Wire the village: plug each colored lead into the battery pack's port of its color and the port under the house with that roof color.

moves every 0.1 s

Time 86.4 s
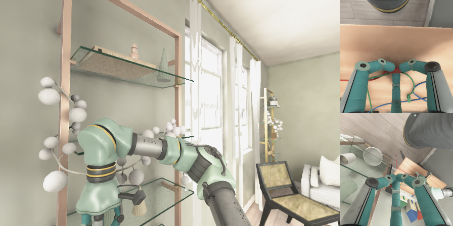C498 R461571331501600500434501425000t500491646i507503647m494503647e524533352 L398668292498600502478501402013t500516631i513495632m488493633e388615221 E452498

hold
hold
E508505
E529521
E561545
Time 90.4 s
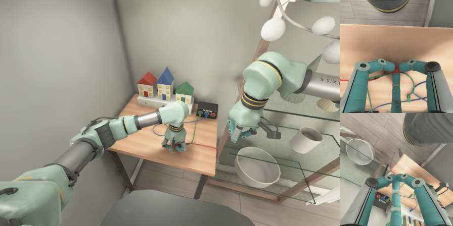C543 R555602326501600500401501515000t500491646i507503647m494503647e615543288 L506650349501600503404501471013t500516631i513495632m488493633e440597324 E512543

R484552529500497500500
R485552530500497500500
R487552531501497500500t500504498m505497497
R489553530501497500500
R492554529501497500500
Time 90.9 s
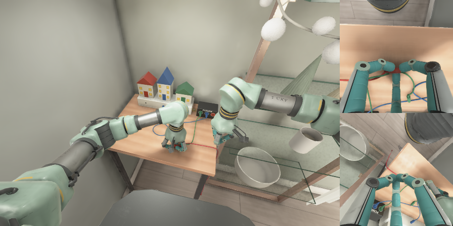C543 R549626340501600499401501510000t500492647i507503647m494503647e605558296 L506650349501600503404501471013t500516631i513495632m488493633e440597324 E512543

R494553526501497500500
R497547520
R499539514501498500500
R500530507 L501500499
R500524502 L502502500
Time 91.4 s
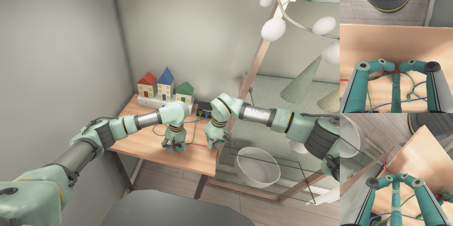C543 R549645347501600499400501507000t500492647i507503647m494503647e597570299 L506650349501600503404501471013t500516631i513495632m488493633e440597323 E512543

R500517500 L503504500
R500512499i494497497 L503504500
Rt500508496i489494494m510494494
R500502499t500512494i484491490m515491490
Ri484491490m516491490
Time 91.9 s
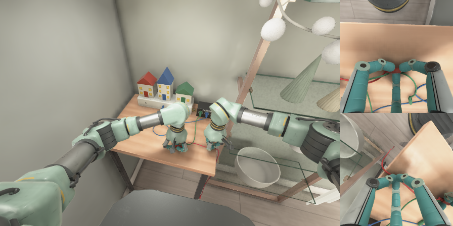C543 R549649348501600500400501507000t500493646i506502646m494502646e596573299 L507652349501600503404501471013t500516631i512495632m488493633e441598323 E512543

hold
Ri484491490
hold
hold
Ri483491490m516492490
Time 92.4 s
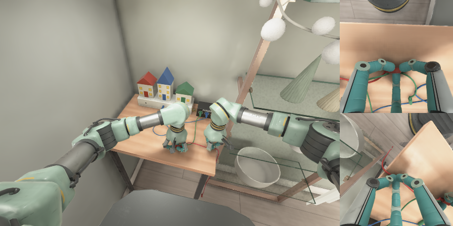C543 R549649348501600500400501507000t500493646i506502647m494502647e596573299 L507652349501600503404502471012t500516631i512495632m488493633e441598323 E512543

hold
hold
hold
hold
hold
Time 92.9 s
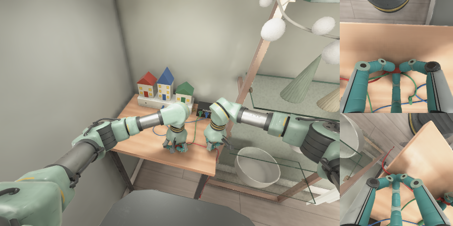C543 R549649348501600500400501507000t500493646i505502647m494502647e596573299 L507652349501600503404502471012t500516631i512495632m488493633e441598323 E512543

Lt500497499i494501497m506504496
R499501499 Lt500500499i499499499m501501498
Lt500503501i503496500m496498499
L499496500t500504501i504495501m495498500
L499490500i504496501m495498500
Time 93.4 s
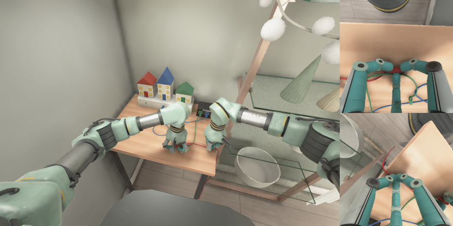C543 R549649348501600500400501507000t500492646i505502647m494502647e596573299 L507651350501600503404501471020t500519632i515491632m485491633e441598323 E512543

L499484500500501500500t500500501i501499501m499499500
L499479503501506501500m501500500
L499478507501513503500i499501500
L498481511501524505500
L498484513502533506500
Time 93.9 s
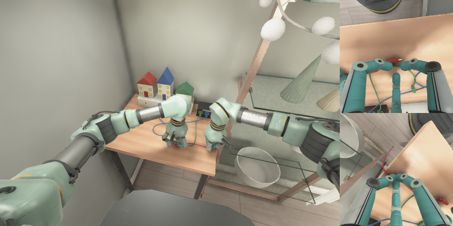C543 R549649348501600500400501507000t500492646i505502647m494502647e596573299 L507644352498600504401498489020t500518633i515491633m485491633e442592326 E512543

L496487515502539506500e510497502
L495487516503540506500
L494488517503541505500
L494488518504541505500
L494489519506541504500
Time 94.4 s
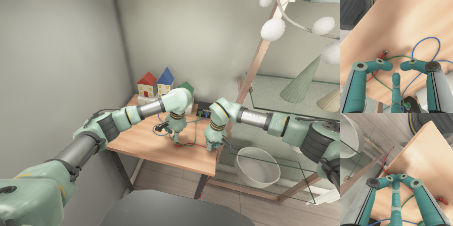C543 R549649348501600500400501507000t500492646i505502647m494502647e596573299 L505639360494599512413489548020t500518633i515491633m485491633e444591327 E512543

L494490520507541504500
L495492520509540504500e497512494
L496494520510540505500e497514493
L497498519513539506500
L498501518515538508500
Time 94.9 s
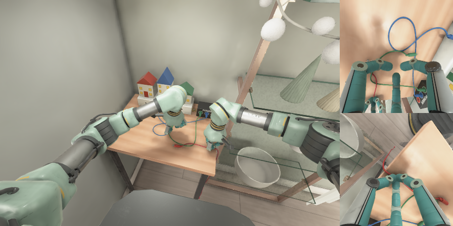C543 R549649348501600500400501507000t500492646i505502647m494502647e596573299 L503637370499596528455474586020t500518633i515491633m485491633e442595325 E512543

L499503516517537510500
L499505514518535511500
L500507510516529511500
L500508506514522509500
L501505502509514506500
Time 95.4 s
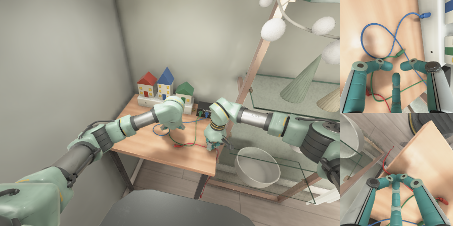C543 R549649348501600500400501507000t500492646i505502647m494502647e596573299 L503639376502587549501451587020t500518633i515491633m485491633e438600322 E512543

hold
L499499500
hold
hold
L500499499
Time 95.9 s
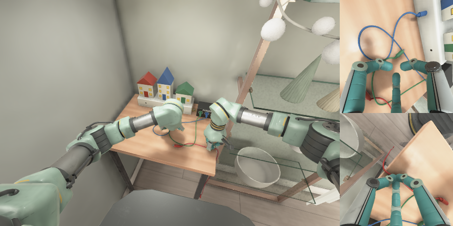C543 R549649348501600500400501507000t500492646i505502647m494502647e596573299 L503640376503586551505449586020t500518633i515491633m485491633e436601321 E512543

hold
hold
hold
hold
hold
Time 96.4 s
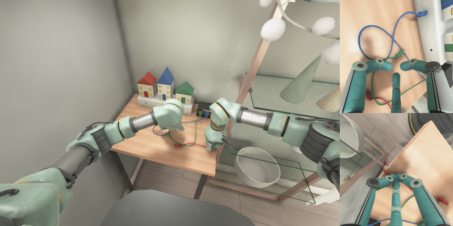C543 R549649348501600500400501507000t500492646i505502647m494502647e596573299 L503640376503586551505449586020t500518633i515491633m485491633e436601321 E512543

hold
hold
hold
hold
hold
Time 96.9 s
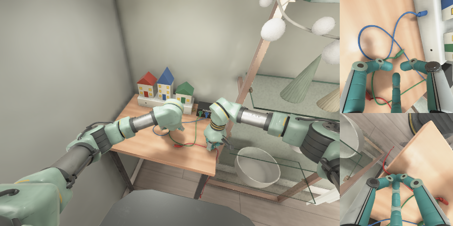C543 R549649348501600500400501507000t500492646i505502647m494502647e596573299 L503640376503586551505449586020t500518633i515491633m485491633e436601321 E512543

hold
hold
hold
hold
hold
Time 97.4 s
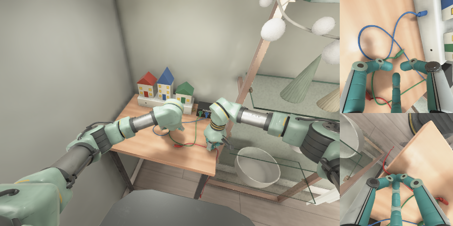C543 R549649348501600500400501507000t500492646i505502647m494502647e596573299 L503640376503586551505449586020t500518633i515491633m485491633e436601321 E512543

hold
hold
hold
hold
hold
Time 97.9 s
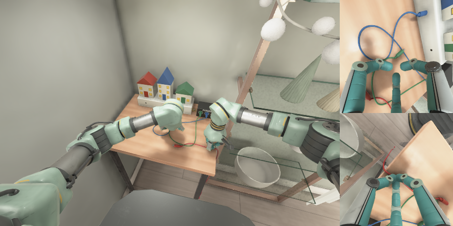C543 R549649348501600500400501507000t500492646i505502647m494502647e596573299 L503640376503586551505449586020t500518633i515491633m485491633e436601321 E512543

hold
hold
hold
hold
hold
